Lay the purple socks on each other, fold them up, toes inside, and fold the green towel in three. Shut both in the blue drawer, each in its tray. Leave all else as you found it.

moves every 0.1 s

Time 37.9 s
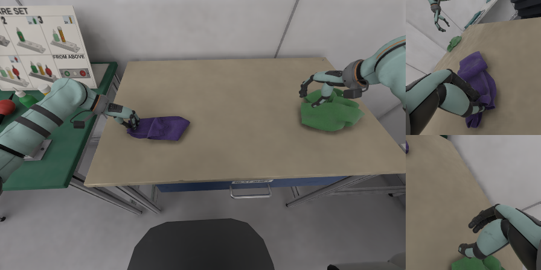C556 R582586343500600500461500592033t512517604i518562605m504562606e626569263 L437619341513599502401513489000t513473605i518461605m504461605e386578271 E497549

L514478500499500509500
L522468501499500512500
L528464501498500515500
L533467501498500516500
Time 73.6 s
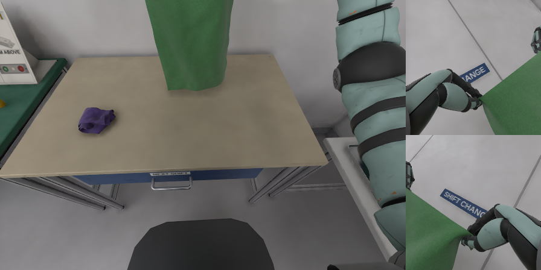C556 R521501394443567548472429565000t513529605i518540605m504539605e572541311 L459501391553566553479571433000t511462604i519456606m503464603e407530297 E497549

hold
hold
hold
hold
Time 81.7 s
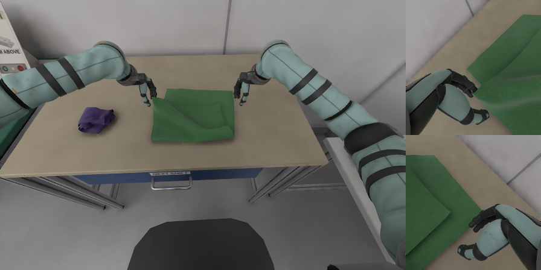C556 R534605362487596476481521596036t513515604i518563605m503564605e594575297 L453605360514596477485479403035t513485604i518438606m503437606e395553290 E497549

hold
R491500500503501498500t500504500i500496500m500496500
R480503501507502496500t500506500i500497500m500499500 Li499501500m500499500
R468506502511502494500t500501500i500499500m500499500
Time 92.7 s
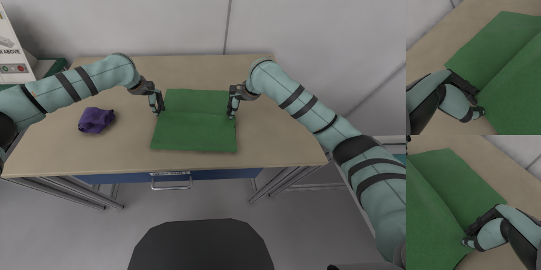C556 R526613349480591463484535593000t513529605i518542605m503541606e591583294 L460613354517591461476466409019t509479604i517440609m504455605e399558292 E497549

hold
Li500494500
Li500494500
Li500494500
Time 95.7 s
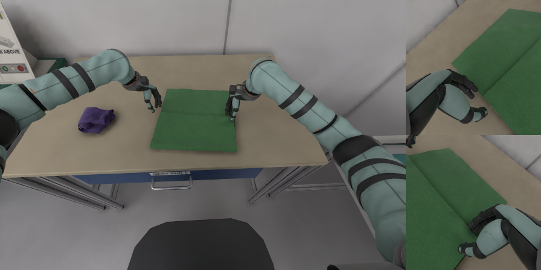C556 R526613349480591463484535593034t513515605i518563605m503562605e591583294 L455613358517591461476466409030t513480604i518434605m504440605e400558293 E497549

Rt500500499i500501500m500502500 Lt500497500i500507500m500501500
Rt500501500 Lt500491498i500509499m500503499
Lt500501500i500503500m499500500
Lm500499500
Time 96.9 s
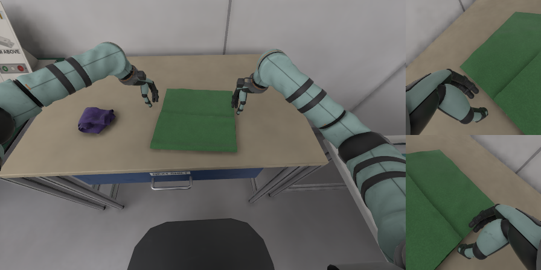C556 R533608356482593469486529595036t513515604i518564605m503564605e594580294 L453608363515593468477472407029t513482604i518439605m503440605e399555293 E497549

R512486512508501496500 L494488507508499503500
R507490507506500498500 L497492504506499502500
R502495502503500499500 L499496501
L500498500501500500500
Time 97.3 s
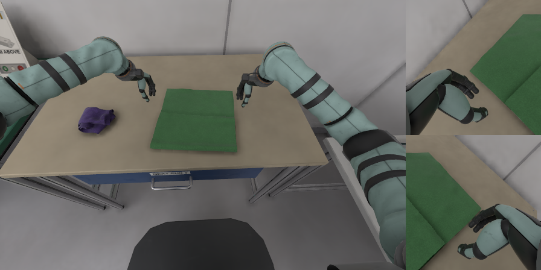C556 R536605360486596477487521597036t513515604i518564605m503564605e595578295 L451605366512596476479479405029t513482604i518439605m503440605e398554292 E497549

hold
hold
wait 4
R498501506502501499500t500501500 L503500505502499501500
R495503515504503498500t500507499i500496499m500497499e484504507 L508503514504497502500
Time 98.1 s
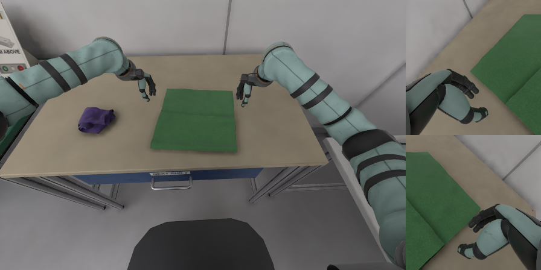C556 R536605361486597479488520597035t513516604i518564605m503564605e594578295 L451605367512597477479480404029t513482604i518439605m503440605e399554293 E497549

R492506527506504495500t500502500i500498500m500498500 L513506525506495504500
R490508537508505494500t500505500i500496500m500498500 L518508533509494506500
R488510542510507493500t501512497i500492499m500496499 L521510537511494507500
R488510541511507493500t500501500i500499500m500499500 L521510536511493507500
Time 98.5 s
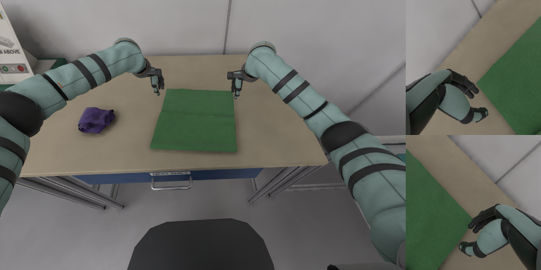C556 R532610377493599489497511599026t513522604i518559605m503561605e582578301 L458610381507599489488490401029t513482604i518439605m503439605e413557300 E497549

R490511534510505494500t499496500 L518512530509494506500
R493513525508504495500i500504501 L514513522508496504500
R496514514505503497500 L508515511506497503500
R498515505 L503515503
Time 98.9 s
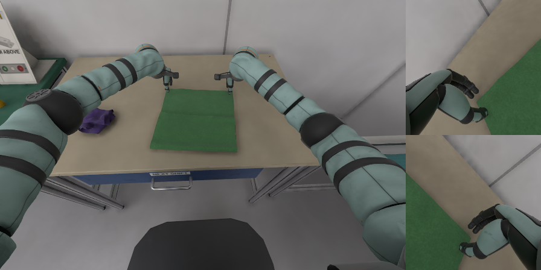C556 R529616389500600499504501600029t512519604i518560605m503561605e571576304 L464616391501600499496499400029t513482604i518439605m503439605e428560303 E497549

R499512500 L500512500
R500508498 L500508499
L500503498
R500500499t500500501
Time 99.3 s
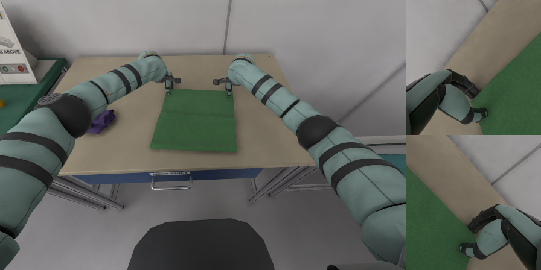C556 R529620389500600500504500600029t512518604i518561605m503561605e570578304 L464620392500600500496500400029t513482604i518439605m503439605e430562304 E497549

hold
Lt500501501
Rt500502500i500497500m500498500 Lt500499501i500503500m500502500
Rt500505500i500495500m500496500 Lt500497500i500505500m500505500
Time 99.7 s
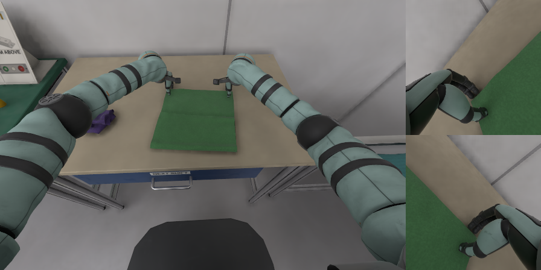C556 R529620390500600500504500600028t512519605i518559605m503560605e570578304 L464620393500600500496500400028t513481604i518441605m503440605e430563304 E497549

Rt500506500i500495500m500495500 Lt500496500i500505500
Ri500495500m500495500 Lt500495500i500505500m500505500
Rt500505500i500495500m500495500 Li500505500m500505500
Rt500505500i500494500m500495500 Lt500495500i500505500m500505500
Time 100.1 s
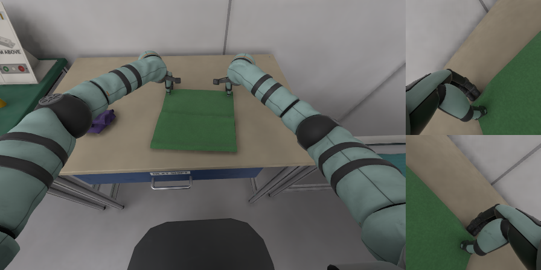C556 R529620390500600500504500600018t512523605i518553606m503554605e570578305 L464620393500600500496500400019t513478605i518447605m503447605e430563304 E497549

Rt500506500i500494500m500495500 Lt500495500i500506500m500505500
Rt500506500i500494500m500495500 Lt500495500i500506500m500505500
Rt501507499i500494499m500495500 Lt500494500i500506500m500505500
Rt501507499i500494500m500495500 Lt500494500i500506500m500505500
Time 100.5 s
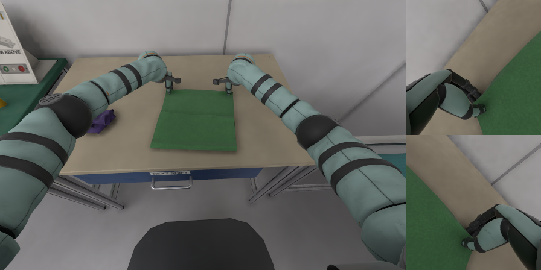C556 R529620390500600500504500600006t512528605i518547605m503548605e570578305 L464620393500600500496500400009t513474605i518453606m503452605e430563304 E497549

Rt500507499i500494500m500495500 Lt500494500i500506500m500505500
Ri500494499m500495500 Lt500493500i500506499m500505500
Rt500501500i500492498m500495500 Li500507498m500505500
Ri500496498m500494499 Lt500498499m500506500
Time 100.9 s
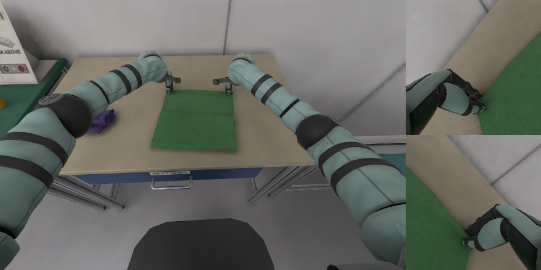C556 R529620390500600500504500600003t512528605i518543606m503544606e570578305 L464620393500600500496500400002t512472606i519457606m503457606e430562304 E497549

R500499499i500497499m500493499 L499500499t500493498i499503499m500501499
R500494498t501513496i498492497m500496498 L499495498t501483495i498509497m500504498
R500489497t502522492i498486494m501494496 L499489497t502474491i497514494m501506496e495493501
R500485496t503530487i497481491m501492494 L499485496t503469487i497518491m501509495e495491501
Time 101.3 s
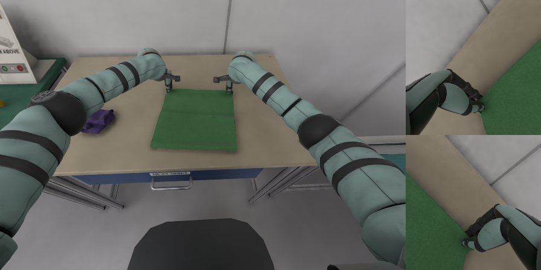C556 R529617389500600500504500600001t511528605i516542605m503542606e571577304 L464617392500600500496500400000t513470606i519458606m504459605e428561303 E497549

R500485495 L500486495e497493501
R500490496 L500490496
Lt503471487
hold
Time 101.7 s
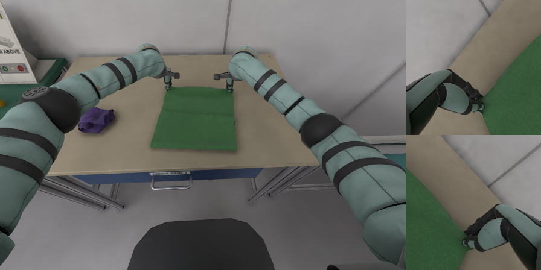C556 R529614388500600500504500600000t512529605i518541605m503542605e572577304 L464614391500600500496500400000t513469605i519458606m504459605e426558304 E497549

hold
hold
hold
L500498497
L500498497
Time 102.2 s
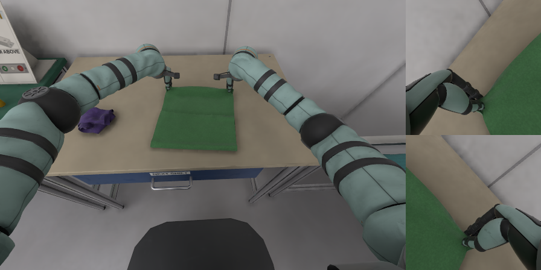C556 R529614388500600500504500600000t512529605i518541605m503542605e572577304 L464614391500600500496500400000t513469605i519458606m504459605e426558303 E497549

hold
hold
hold
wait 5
R500492495503500499500 L499492494503500500500
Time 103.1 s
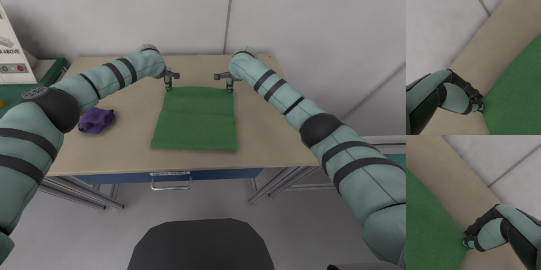C556 R529614388500600500504500600000t512529605i518541605m503542605e572577304 L464614391500600501496501400000t513469605i519458606m504459605e426558303 E497549

R500484490507500499500 L499485489506500500500
R499476481510500500500 L499476481510500499500
R498471473513500501500 L498470473513501498500
R498469465514499502500 L498468464513501496500
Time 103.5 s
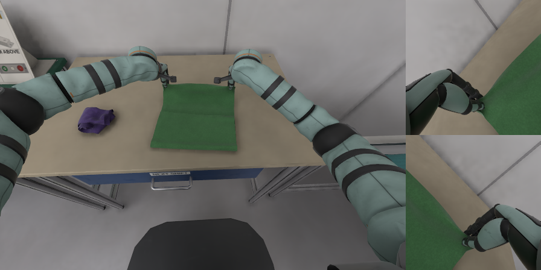C556 R528603380500598518504482598000t512529605i518541605m503542605e580580300 L463604382502598517496517402000t513469605i519457606m504459605e412555299 E497549

R498470459514499503500e526511484 L498470459513501495500
R498474456513499504500 L497474456513502495500
R498479454512498504500 L497479454512503494500
R498488452512496504500 L497488452512504494500
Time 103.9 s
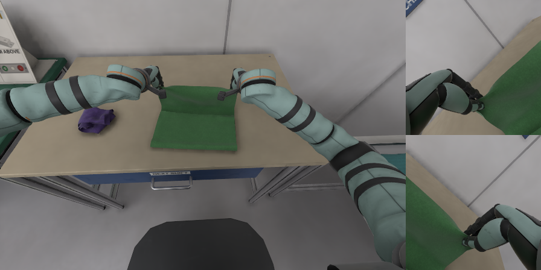C556 R527593361493593537503463593000t512529605i518541605m503542605e591586292 L462593364510593536495537407000t513469605i519457606m504458606e394555289 E497549

R497498451512495504500 L497498450512505495500e471512471
R498506450512494504500e523517467 L497507450512506495500e473516468
R498512450512493504500e524515463 L496513451511507495500e476520465
R498517455511493504500e522513463 L496516455510507495500e480521466
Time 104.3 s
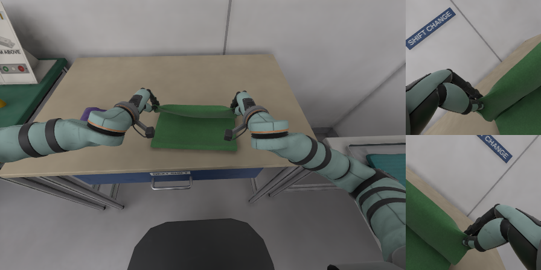C556 R526596341483583553497446584000t512529605i518541605m503542605e601594278 L461597343521584551490553416000t513469605i519457606m504458606e382562275 E497549

R499519461509494504500e520510466 L497518461509506495500e484520469
R499521468507494503500e517506470 L498521468507506496500
R499522474506494502500e514503474 L498523474506506497500
R500523478506495502500e512502476 L498523478506505498500
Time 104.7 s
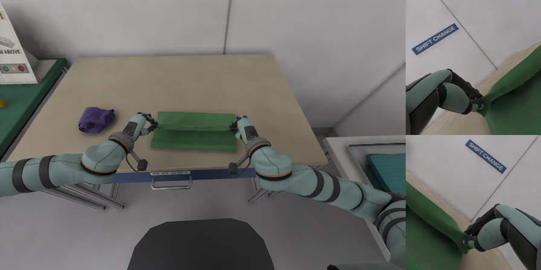C556 R525606328475576560493437577000t512529605i518541605m503542605e608598264 L460606331530576557486563423000t513469605i519457606m504458606e376569263 E497549

R500521480505495501500 L498521480505504498500
R500516484504496501500 L499516484504504498500
R500510489 L499510489
R500505494501499501500 L499505494501501500500
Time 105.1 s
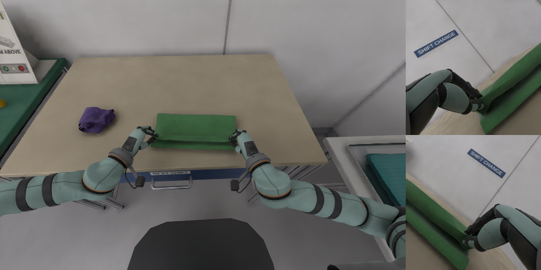C556 R525612322471573562490433574000t513529605i518541605m503542605e611599257 L460612325534573560484567427000t513469605i519457606m504458606e375575256 E497549

hold
hold
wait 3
L501498500
hold
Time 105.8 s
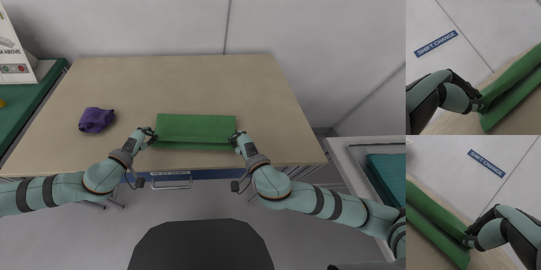C556 R525612322471573562490433574000t513529605i518541605m503542605e612599256 L460612325534573560484567427000t513469605i519457606m504458606e375575256 E497549

L500499500
hold
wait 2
Rt503527488m501492495 Lt503473487
Rt502518493i499492496m501499498 Lt502483493i498509496m500501498
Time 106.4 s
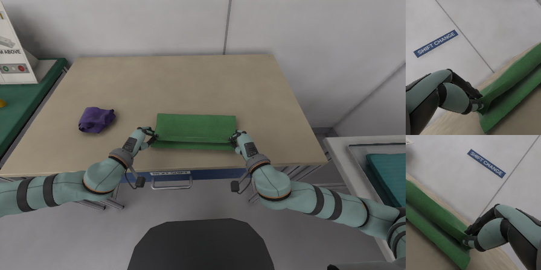C556 R525612322471573562490433574000t512529605i518541605m502542605e612599256 L460613325534573560484567427000t513469605i519457606m504458606e375575256 E497549

Rt501501498i500508500m500510499 Lt500501498i499493500m499489500
Rt500490499i500517501m501515500 Lt500512499i499484500m500484500
Rt500487500i499518500m501515500 Lt500514499i499485499m500486499
Rt500487500i499516499m501512500 Lt500514500i499486499m500488500
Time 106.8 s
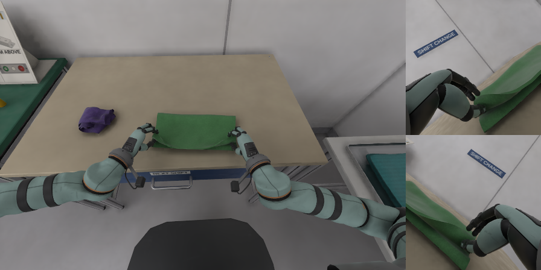C556 R525612322471573562490433574018t513524604i518555606m503555605e612599256 L460613325534573560484567427018t513476604i518445606m504445605e375575256 E497549

Rt500494500i499506499m501506500 Lt500506500i499494499m500494500
Rt500499500 Li500498500
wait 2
R501498499m500499500 L500498499
R502498498i500499500 L498497498m500501500
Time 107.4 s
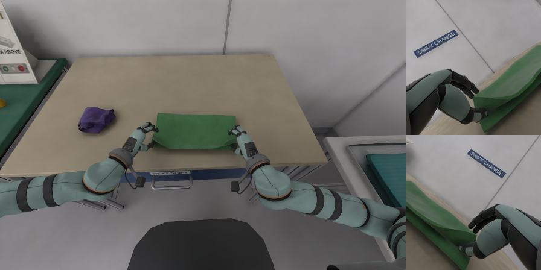C556 R525612322471573562490433574030t513518604i517561605m503561605e612598256 L460612325534573560484567427030t513482604i518439605m504439605e375575255 E497549

R505498497500501500500 L495495497
R510496497500502499500 L489491496499500500500
R515495498500503499500 L483487496496500501500
R516495504499503499500 L481483500492500503500
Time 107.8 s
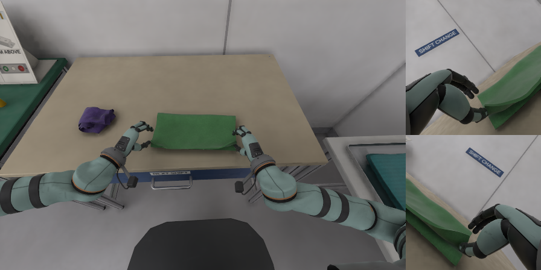C556 R529611322473573563492433574029t513519604i517560605m503560605e614597254 L455609324534575557484565425029t513482604i518440605m504440605e372569253 E497549

R515494510498502499500e509486506 L481480505489499504500
R513493516497501498500e508484512 L484479508487499505500
R512492520495501498500e506483517 L487481507488499504500
R509488523491500498500 L492487504492499503500
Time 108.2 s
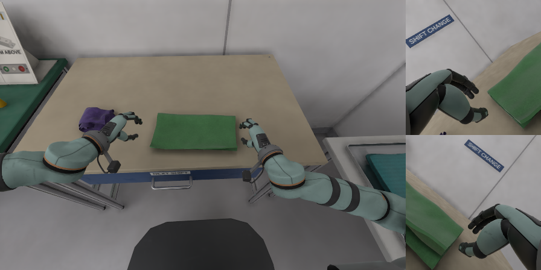C556 R535609328476577559492437578029t513519604i517560605m503560605e618590258 L448602326528585544481549415029t513482604i518440605m504440605e369551254 E497549

R507484524487499498500 L496492502495499502500
R506481525485499498500 L498495500
R505481523485499498500
R503485517488499498500
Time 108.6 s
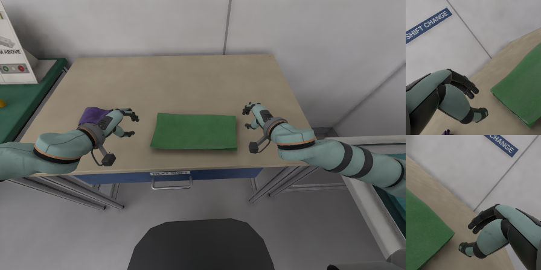C556 R538603339478588542489455589028t513519604i517560605m503560605e619578271 L446600327526588540481545413029t513482604i518440605m504440605e369548254 E497549

R502489511492499499500
R501494505496499500500
hold
hold
